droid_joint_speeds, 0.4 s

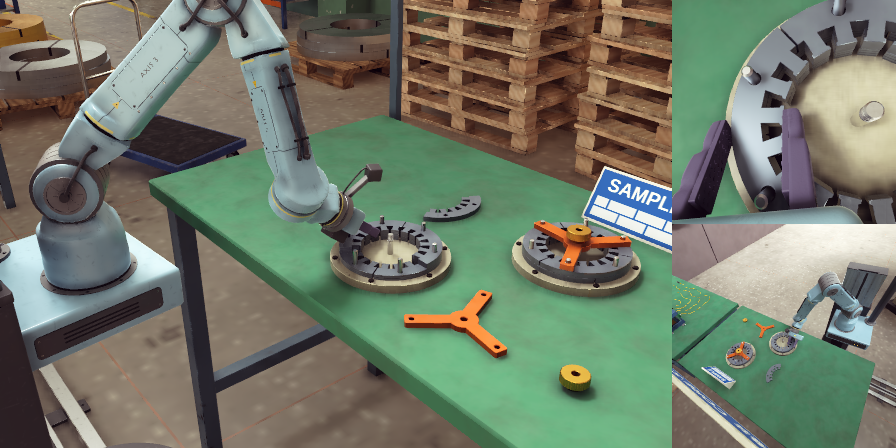R joints 33 39 -23 129 -44 -63 -137, 452 -321 42, 78 -7 -63, -9 -100 0, 38. Torso joints 498. Base. Camera -343 -1116 636, 59 66 -46, 74 -68 -2

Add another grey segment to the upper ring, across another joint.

[0.00, 0.01, 0.00, 0.00, 0.02, -0.01, -0.01, 0.26, 0.000, 0.000, 0.000, 0.000]
